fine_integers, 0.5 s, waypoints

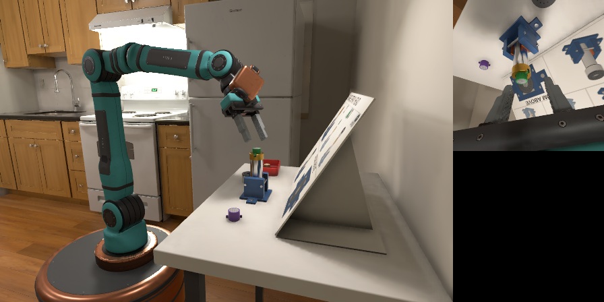R 600 -339 158, 36 -46 -81, 72 69 -6, 51. Camera 566 -1076 285, -6 97 -22, 100 5 -2
60025,-33863,15778,9922,23722,-3996,5088

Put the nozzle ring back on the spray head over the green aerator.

59413,-28136,12159,6801,27802,-2162,6388
